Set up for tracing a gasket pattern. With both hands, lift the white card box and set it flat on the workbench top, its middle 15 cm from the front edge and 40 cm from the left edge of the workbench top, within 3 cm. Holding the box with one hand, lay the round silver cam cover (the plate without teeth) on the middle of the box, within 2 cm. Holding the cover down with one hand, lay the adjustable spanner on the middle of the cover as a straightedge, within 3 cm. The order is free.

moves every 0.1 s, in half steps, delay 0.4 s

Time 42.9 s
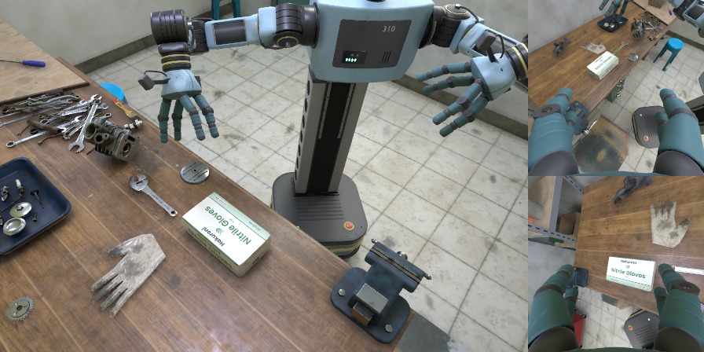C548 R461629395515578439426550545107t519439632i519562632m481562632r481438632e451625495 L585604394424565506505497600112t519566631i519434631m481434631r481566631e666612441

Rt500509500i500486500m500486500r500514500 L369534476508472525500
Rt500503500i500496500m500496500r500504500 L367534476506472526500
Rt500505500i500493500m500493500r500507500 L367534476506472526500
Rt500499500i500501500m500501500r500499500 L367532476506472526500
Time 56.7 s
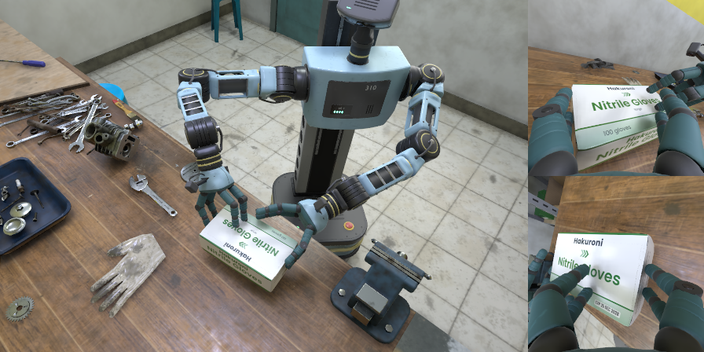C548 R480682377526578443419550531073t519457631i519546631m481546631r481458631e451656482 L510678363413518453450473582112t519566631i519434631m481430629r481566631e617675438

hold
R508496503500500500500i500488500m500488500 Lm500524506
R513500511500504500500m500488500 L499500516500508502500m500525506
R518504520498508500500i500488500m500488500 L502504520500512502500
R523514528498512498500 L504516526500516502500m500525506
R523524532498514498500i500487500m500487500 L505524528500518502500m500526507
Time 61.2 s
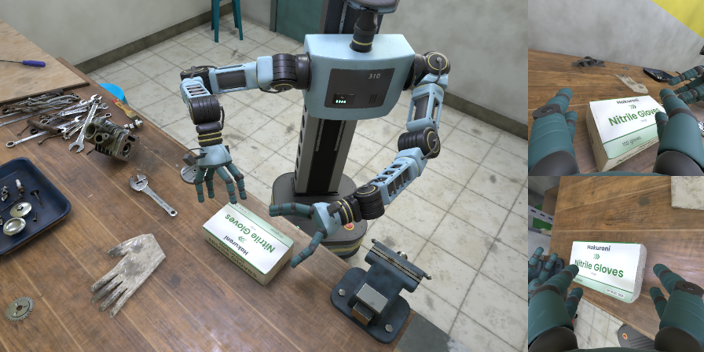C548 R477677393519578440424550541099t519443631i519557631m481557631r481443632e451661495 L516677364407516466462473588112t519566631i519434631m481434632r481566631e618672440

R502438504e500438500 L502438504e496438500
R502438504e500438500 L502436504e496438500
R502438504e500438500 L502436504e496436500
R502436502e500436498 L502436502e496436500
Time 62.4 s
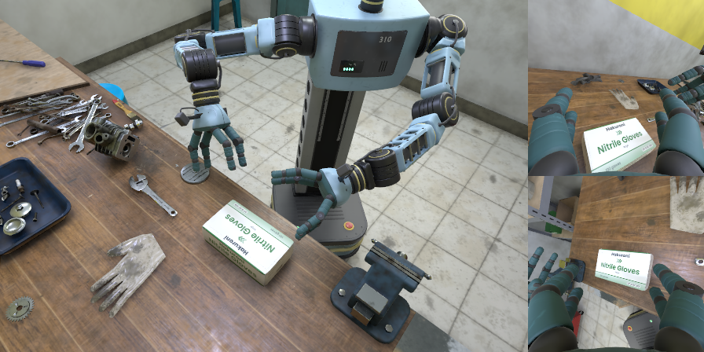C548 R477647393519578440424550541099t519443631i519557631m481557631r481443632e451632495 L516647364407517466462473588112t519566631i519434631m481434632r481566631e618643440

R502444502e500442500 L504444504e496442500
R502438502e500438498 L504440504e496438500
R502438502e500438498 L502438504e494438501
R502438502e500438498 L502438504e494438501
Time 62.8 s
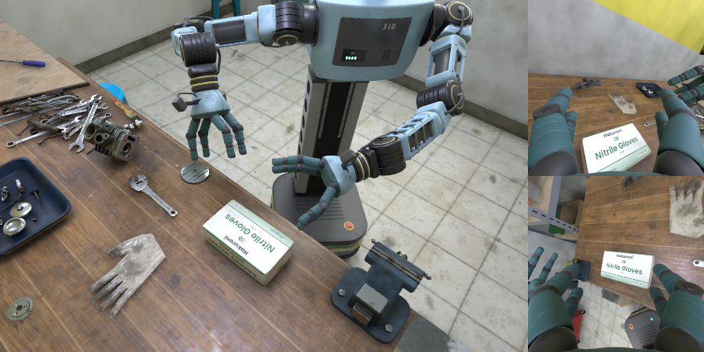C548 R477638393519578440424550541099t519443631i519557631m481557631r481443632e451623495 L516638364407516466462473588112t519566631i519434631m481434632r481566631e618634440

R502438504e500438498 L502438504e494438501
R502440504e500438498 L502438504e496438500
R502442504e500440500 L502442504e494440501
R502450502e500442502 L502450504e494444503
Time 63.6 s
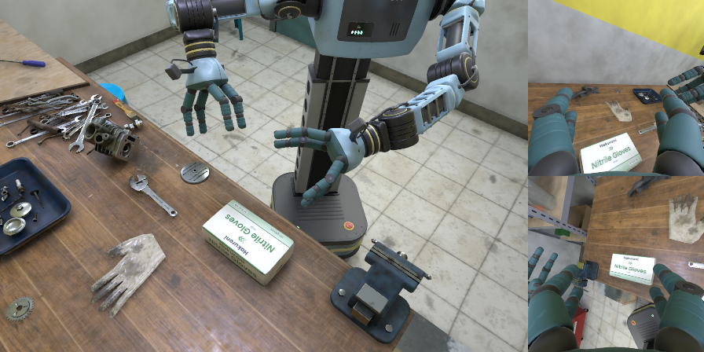C548 R477619393519578440424550541099t519443631i519557631m481557631r481443632e451604495 L516619364407517466462473588112t519566631i519434631m481434632r481566631e618615440

R502494502
hold
hold
hold
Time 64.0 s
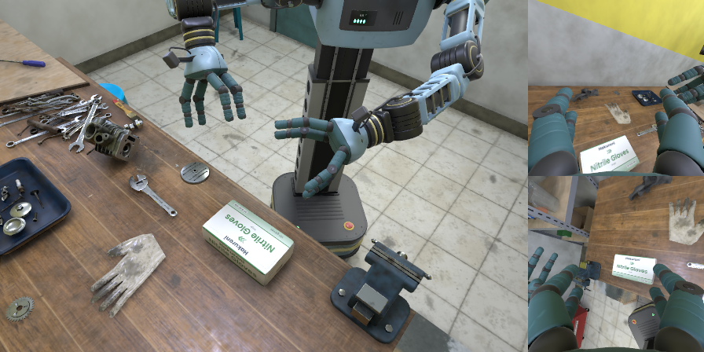C548 R477614393519578440424550541099t519443631i519557631m481557631r481443632e451598496 L516614364407516466462473589112t519566631i519434631m481434632r481566631e618609441

hold
R506498503500500496500
R516500504499502484500
R535502505495504464500
R553500505490506439500e508532525
R569490504486512411500e514548539
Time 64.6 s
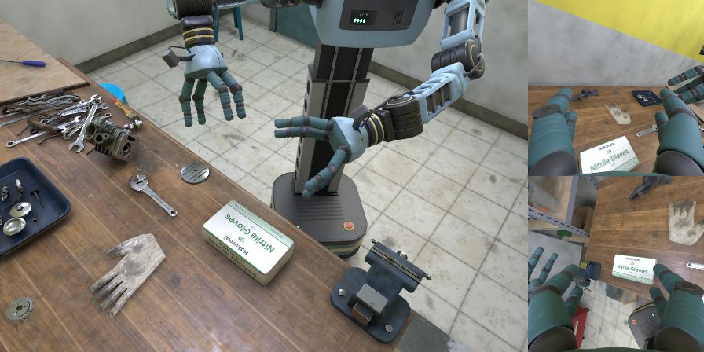C548 R477614392519578440424550541099t519443631i519557631m481557631r481443632e451598496 L516614364407517466462473588112t519566631i519434631m481434632r481566631e618609441

R571472503485522381500e521560550
R558448503484534353500e532576561
R522426500484546329500e547588568
R466418499488560306500e561594577
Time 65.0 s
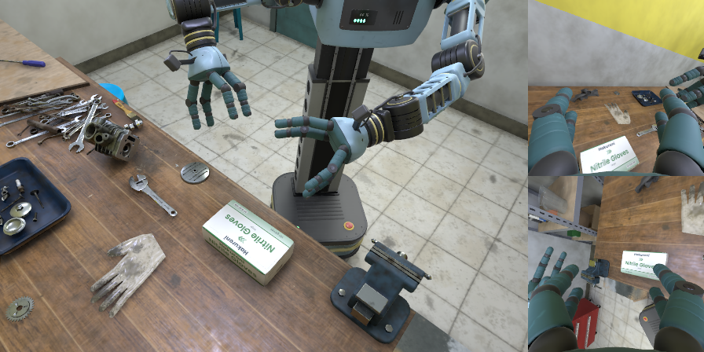C548 R481614393530573438433562541099t519443631i519558631m481557631r481443632e452600498 L516614364407517466462473588112t519566631i519434631m481434632r481566631e618609441

R398436504496574287500e578598581
R335486513507586274500e592598582
R292562532518592265500e608594580
R286652556528594260500e622586577
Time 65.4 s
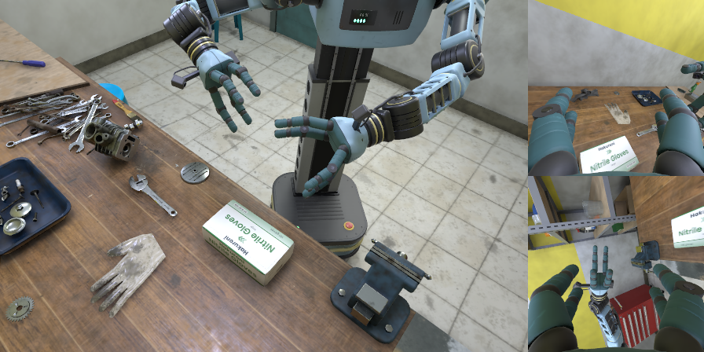C548 R492607392559532426498592539099t519443631i519558631m481557631r481443632e456611507 L516613364407517466462473589112t519566631i519434631m481434632r481566631e618609441

R321738585538592259500e633576570
R378796616545592273500e637562564
R433810647554590304500e634546558
R480786671561582340500e623530549
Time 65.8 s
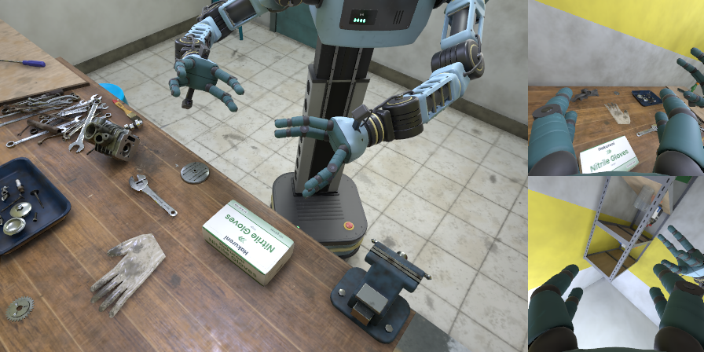C548 R475598392531480407588543520099t519443631i519558631m481557631r481443631e469626520 L516613364407516466462473589112t519566631i519434631m481434632r481566631e618609441

R517746681562572370500e612518542
R546702674558558392500e598508533
R565656653550546411500e581504525
R570614624539536428500e564502516
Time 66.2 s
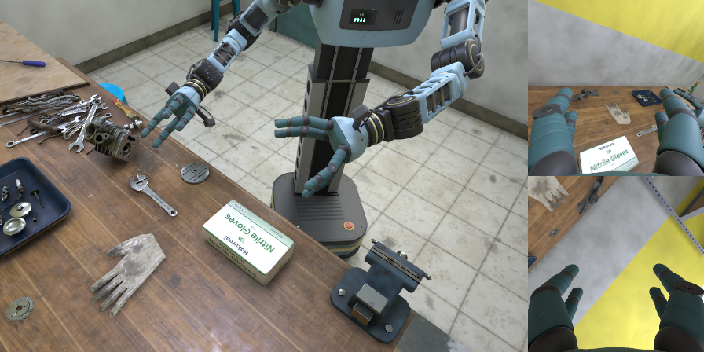C548 R443641408459514410551422465099t519443631i519558631m481557631r481443631e490636531 L516613364407517466462473589112t519566631i519434631m481434632r481566631e618609441

R561576591529524447500e545500510
R541544556519514466500
R521520530
hold
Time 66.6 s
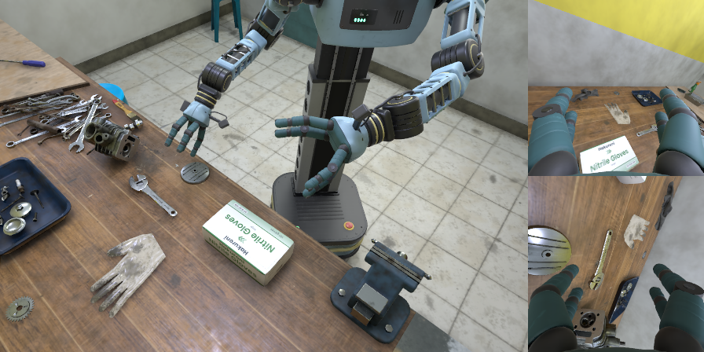C548 R446674433457562435486424436099t519443631i519558631m481557631r481443631e507638537 L516613364407516466462473589112t519566631i519434631m481434632r481566631e618609441

hold
R502500504
hold
R502500502t500498500i500502500m500502500r500498500
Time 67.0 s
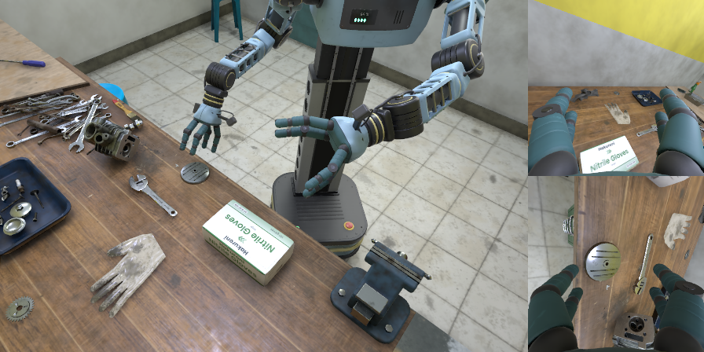C548 R456688447470582451458443430099t519443631i519558631m481557631r481443631e513638539 L516613364407516466462473588112t519566631i519434631m481434632r481566631e617608441

R500518502
R500544502500502500500
R498566502
R498578502
R498582502
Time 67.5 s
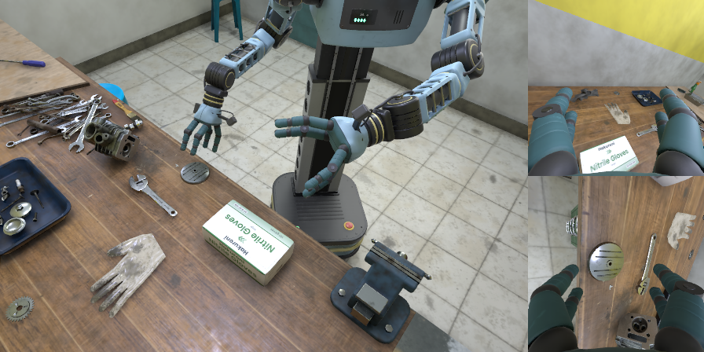C548 R456688448471583452457444429099t519443631i519558631m481557631r481443631e513638539 L516613364407517466462473588112t519566631i519434631m481434632r481566631e617609441

R498582502
R498570502
R500556502502500502500
R500544502
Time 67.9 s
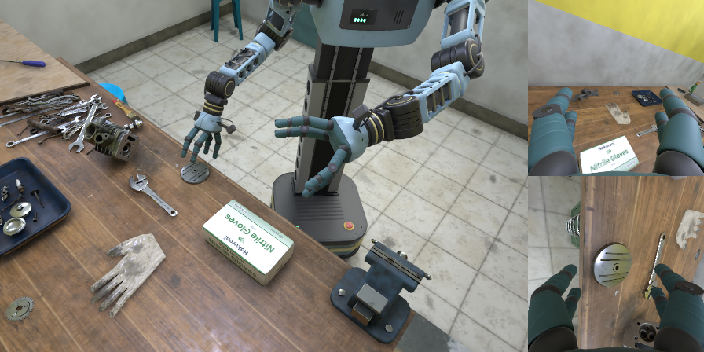C548 R455697448471583452456444430103t519441631i519560631m481559631r481441631e514640537 L516613364408517466462473588112t519566631i519434631m481434632r481566631e617609441

R502536504
R502524502500500500500
hold
R507506507
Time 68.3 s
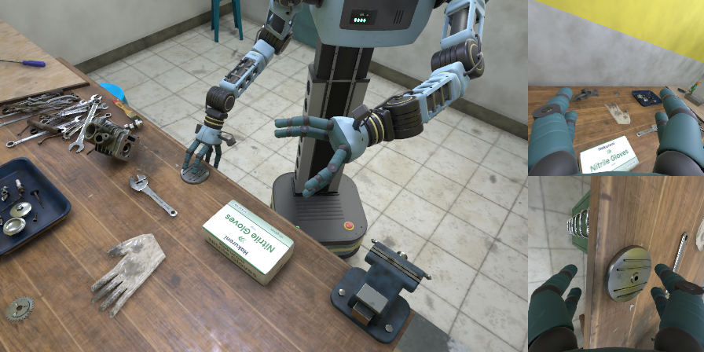C548 R455709448471583452456444430103t519441631i519560631m481559631r481441631e513642534 L516613364408517466462473588112t519566631i519434631m481434632r481566631e617609441

R511504515i500497501
R518504520i500496501m500497501
R523502526
R525502528i500494502m500494502
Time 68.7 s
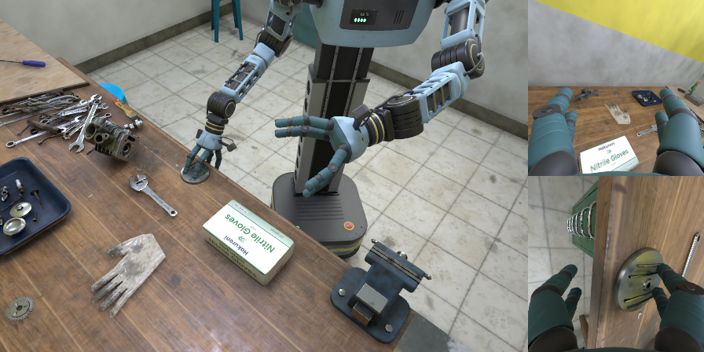C548 R455713448470583453457444430105t519441631i519562630m481561631r481441631e513643533 L516613364408516466462473588112t519566631i519434631m481434632r481566631e617608441

R523500528i500493502
R523500528i500492503m500493502
R523502528i500491502m500493502
R523502528i500491502m500492502
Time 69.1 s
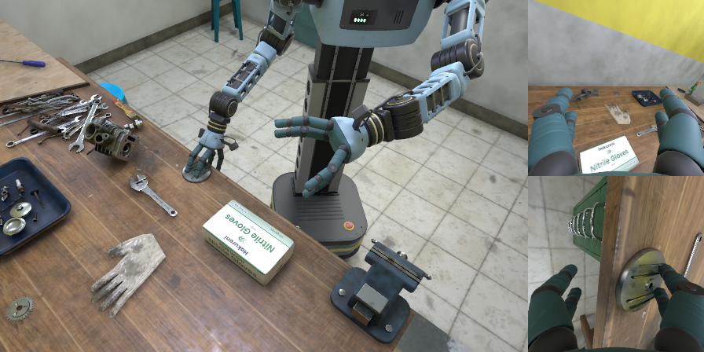C548 R457714450470583452457444430107t519441631i519564630m481563630r481441631e515642534 L516613364407517466462473588112t519566631i519434631m481434632r481566631e617608441

R523502526i500491502
R518502520i500491502m500492502
Rm500492502
Ri500490503m500491502
